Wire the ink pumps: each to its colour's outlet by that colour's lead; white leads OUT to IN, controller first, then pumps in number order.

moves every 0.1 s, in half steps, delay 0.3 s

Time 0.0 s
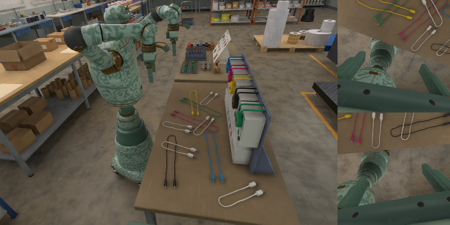C535 R474601472501600500498500400110e406544446 L503595546499600499498499400110e480550613

hold
L498500500
L495502495497500504500
L489506490493500507500
L484512484486498512500
R498498502 L477516479481496518500
L470516472477496523500e520528517
L462512466474494529500
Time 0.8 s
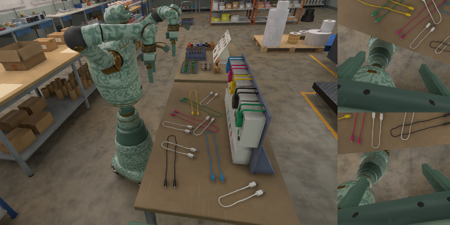C535 R474601472501600500498500400110e407544446 L502596544496600496498496400110e480551613

L453508461469490534500
L450500457464486541500
L447488458461482549500e532570531
L447472462459478559500e529578536
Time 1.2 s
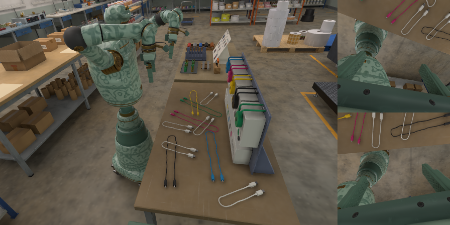C535 R474601472501600500498500400110e406544446 L495599538479595479504479402110e485558616

L452454467458476567500e525586540
L463436477457472575500e523596540
L479420489460468583500e516606545
L499406506461468593500e507612548
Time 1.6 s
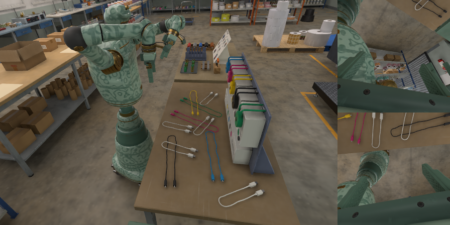C535 R474601472501600500498500400110e406544446 L484595529452572450529459413110e491572623

L522396527462468600500e497614550
L549398551465470608500e484622554
L578406576467474617500e472628557
L605422600467478623500e460626557
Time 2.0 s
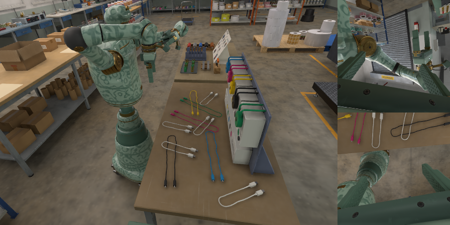C535 R474600472501600500498500400110e406544446 L482578528438519424569468435110e494592632

L622446620466482625500e445624559
L632476640466488625500e431616559
L634508654464494624500e419608557
L630542664462498624500e409598558
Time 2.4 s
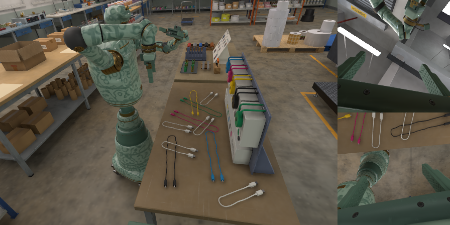C535 R474601472501600501498501400110e406544446 L499560546464457417584523452110e489617644

L618572668459500621500e401586557
L599596669457502619500e391574557
L576614660456502611500
L554628649455498605500
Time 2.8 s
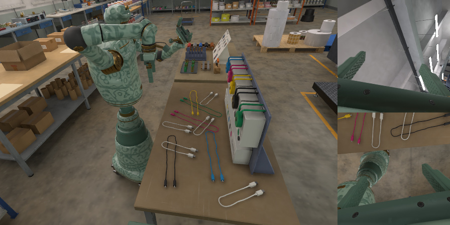C535 R474601472501600501498501400110e406544446 L526564578521430431541570442110e473638656

L533640640458494601500
L512644629462490596500
L493646620467486590500
L475642610472480583500
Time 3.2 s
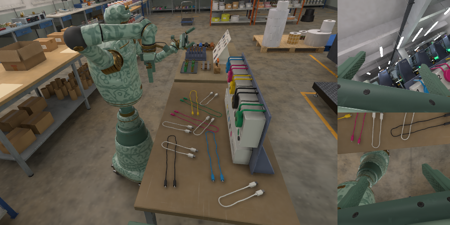C535 R474601473501600501498501400110e406544446 L540588610570449450486559420110e451650669

L459638603479478578500e407496527
L444628593484476572500
L434614584489476567500
L427600575493476562500e434472527
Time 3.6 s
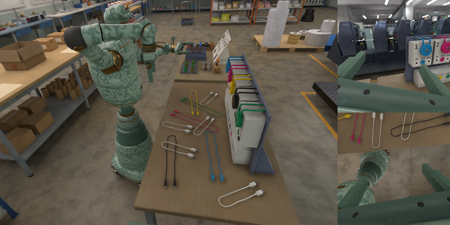C535 R474601473501600501498501400110e406544446 L538617634594493466468524408110e429651678

L424586566496478556500e442470522
L423574558499480550500e449470519
L424562550502482547500e457468520
R500500500 L427550542502484541500e465468519
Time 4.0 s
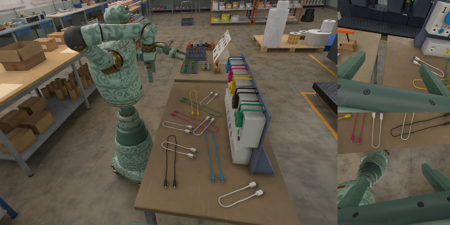C535 R474601473501600501498501400110e406544446 L525640650592534480477503403110e412647684

L436538536503486535500e471470516
L445530531504488529500
L454520524505490523500
L463516519503492519500
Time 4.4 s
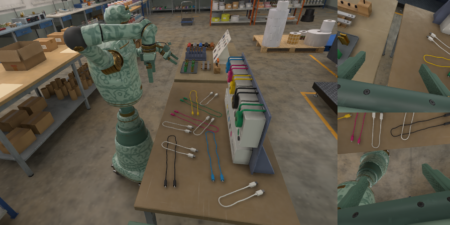C535 R474601473501600500498500400110e406544446 L510653659579561490489498401110e402641688

L474510513502494512500
L485506508503496508500
L492502503
hold
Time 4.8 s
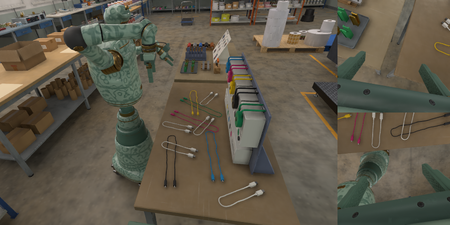C535 R474601472501600500498500400110e407544446 L501657664569573497496499400110e397636690

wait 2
R500502500
R506510499500496500500
R512524498500492498500e517522482
R521538495499488496500e525538469
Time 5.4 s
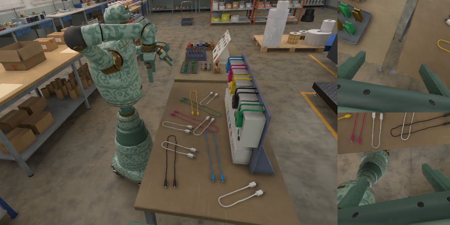C535 R474601472501600500498500400110e407544446 L499657664567574499497500400110e397635691

R529552496499484494500e532552462
R536564499501482490500e534568456
R540576504504480486500e535584454
R544582506504480482500e533600454
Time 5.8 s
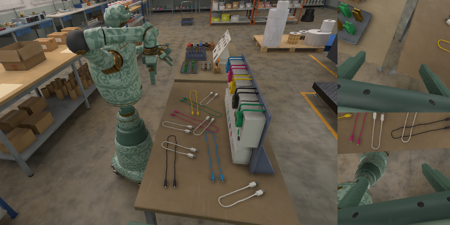C535 R477605472502600500503500400110e410548443 L499657665567574498497500400110e397635691

R545586510507480479500e526614457
R544588514510484473500e515630464
R542584516510490469500e500638472
R538580515511494467500e490646482
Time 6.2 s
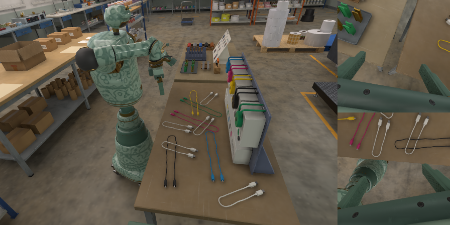C535 R485620472510599503517501401110e417564434 L499657664567574499497500400110e397635691

R531572512511500467500e472642496
R523566505509508467500e456640508
R515558494507514467500e443626520
R508546485504518468500e437614532
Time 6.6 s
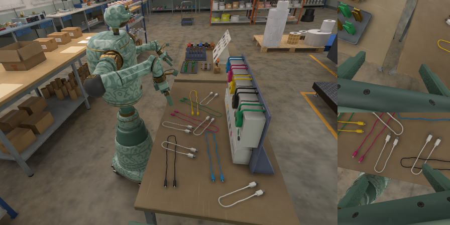C535 R494638475529595512526504403110e418591428 L499657664567574498497500400110e397635691

R499540476502520472500e436598539
R494534471499522478500e436582539
R486528468497522481500e440562540
R484520468496520485500e446548537
